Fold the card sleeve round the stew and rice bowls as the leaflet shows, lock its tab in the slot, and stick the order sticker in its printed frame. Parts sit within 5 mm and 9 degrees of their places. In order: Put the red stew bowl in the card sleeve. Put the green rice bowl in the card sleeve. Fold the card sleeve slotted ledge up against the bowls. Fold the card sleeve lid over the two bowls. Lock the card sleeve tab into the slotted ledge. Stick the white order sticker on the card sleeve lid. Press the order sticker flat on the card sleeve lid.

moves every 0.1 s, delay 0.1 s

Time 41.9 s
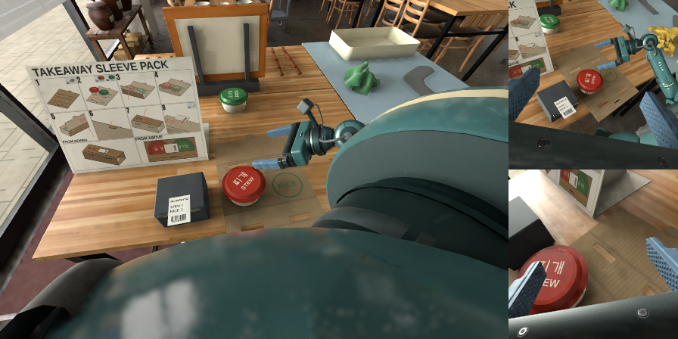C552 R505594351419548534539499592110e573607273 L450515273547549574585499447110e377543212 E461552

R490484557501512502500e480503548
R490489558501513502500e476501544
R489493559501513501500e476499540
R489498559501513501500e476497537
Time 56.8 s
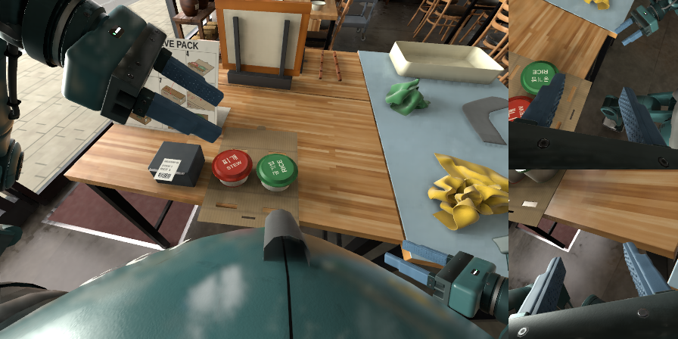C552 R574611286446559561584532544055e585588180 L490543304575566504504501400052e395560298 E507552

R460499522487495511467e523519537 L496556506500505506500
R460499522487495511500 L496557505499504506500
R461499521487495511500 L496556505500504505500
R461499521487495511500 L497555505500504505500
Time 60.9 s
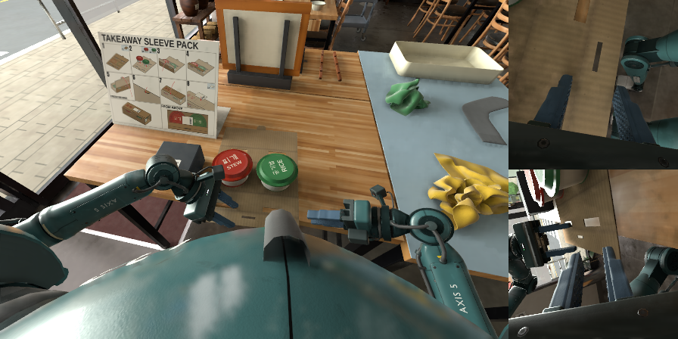C552 R535614304417547530547588490022e585606213 L489622310561579488489494401046e393585274 E507552

R497505496487510507500 L500488504483499501500
R497505496486510507500 L500488504483499501500
R497505497486511507500 L500489504485499501500
R497505498487511507500 L500492503491499501500
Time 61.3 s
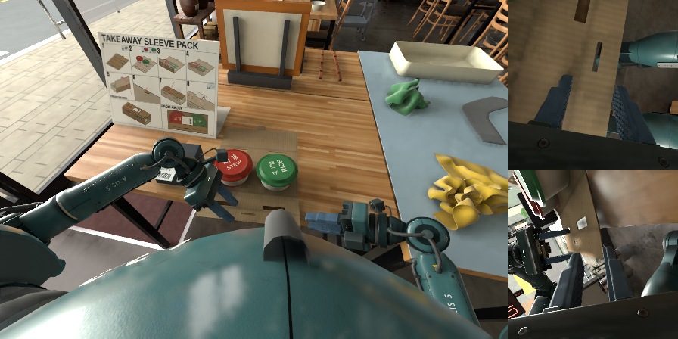C552 R534616302417545534534588467022e580606209 L489618311559574469490469405045e398585281 E507552

R496504498488510507500
R493504501490507505500
R489504505494504503500 L500500501
R486504508497502502500
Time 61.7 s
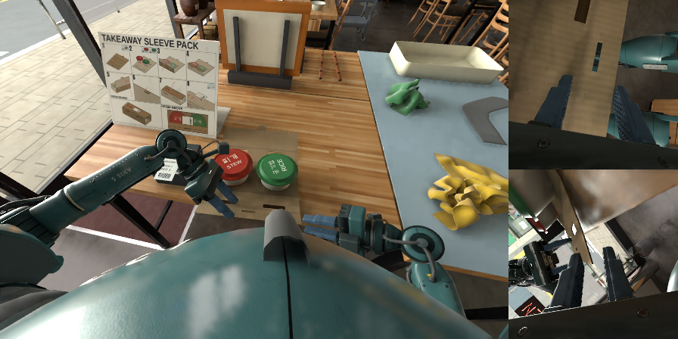C552 R531618302418543537522584450022e576607208 L489617311559573465490464407045e399585282 E507552

R486503508
R491501505
R497501502
hold
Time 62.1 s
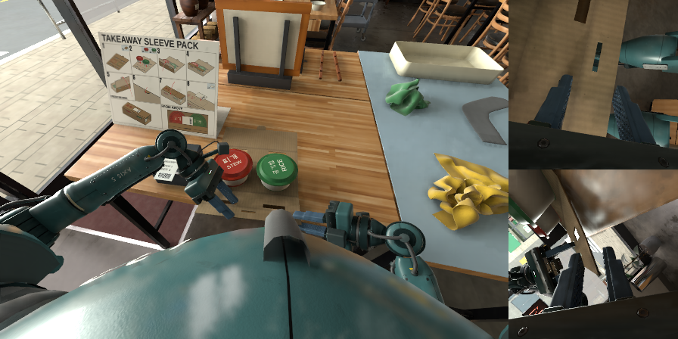C552 R527619305418543537520583448022e574608210 L489617311559573465490464407045e399585282 E507552

R500500500500500500478 L500499501500500500510
L500499501500500500506
hold
hold
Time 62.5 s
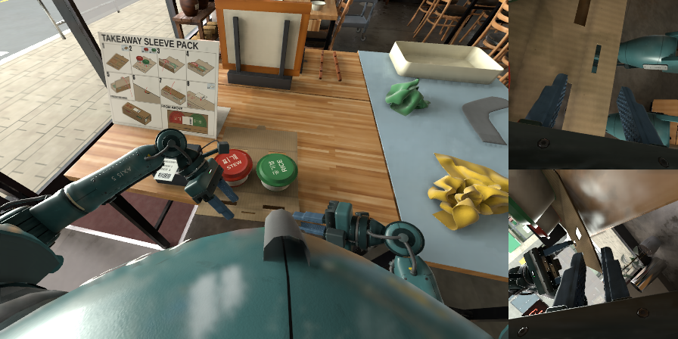C552 R527619305418543537520583448014e574608210 L489616311559573465490464407053e399585282 E507552

hold
hold
hold
hold
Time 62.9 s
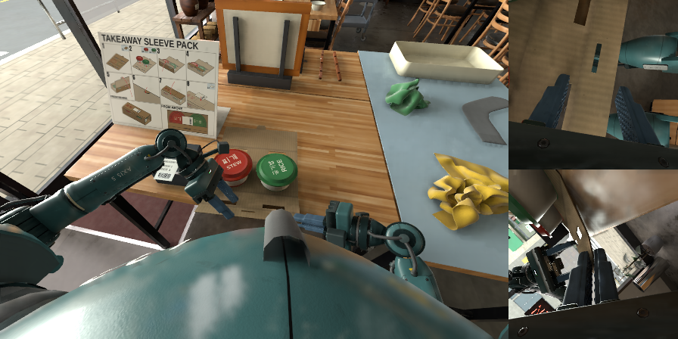C552 R527618305417541538518584449005e574608210 L489616311559573465490464407051e399585282 E507552

L502492501503498498500
R499500500499499498500 L504483501506496495500
R500495502496501503500 L507480499509494491500
R500490505493504509500 L509481496510492489500e487502480
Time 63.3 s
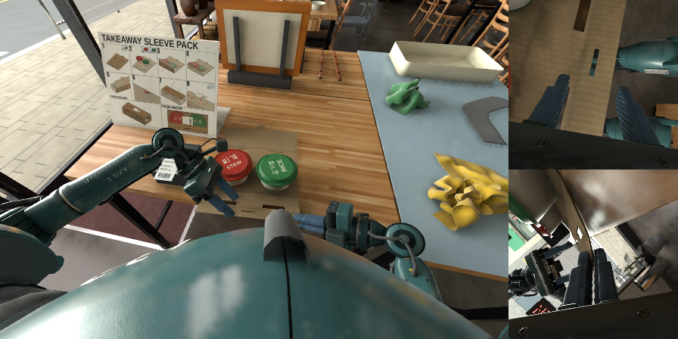C552 R527618305417541538517584448005e573608210 L490612311563572472492470405051e396584279 E507552

R501487506490506511500 L510481496511491488500e487502477
R501487506487506510500 L510480497511490489500e488501478
R502489506485505508500 L510481501510489490500
R503491505484504507500 L510481505510487492500
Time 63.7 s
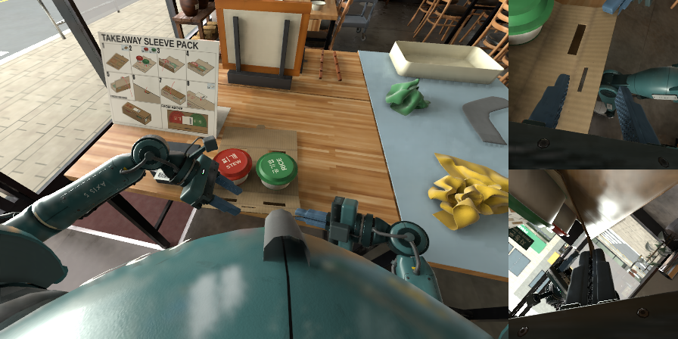C552 R528613307415533541498576435002e571609212 L494604310577564492502485401051e391585271 E507552

R504492504483503505500e502503515 L510482511509485495500
R505492503481501504500e505503518 L510483517508484498500
R505493503481501503500 L510484524506483499500
R505494504481500502500 L509485528504482501500
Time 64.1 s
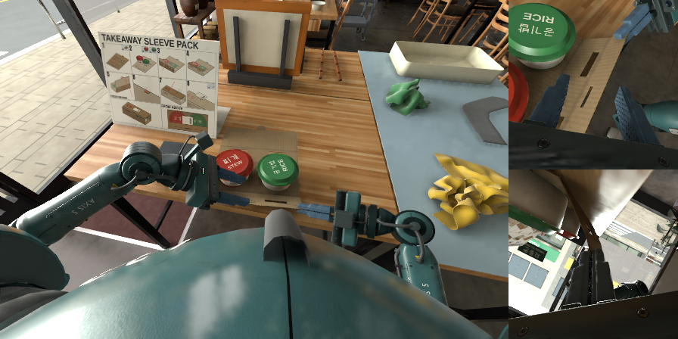C552 R529610309414535537491560420001e572610216 L498597314580558513520496402051e392586269 E507552

R505495504481500502500 L508490534501482502500
R505496504480500502500 L508494540498482503500
R504497504480500502500 L507498542496482503500
R504497505480500502500 L507499542496482504500
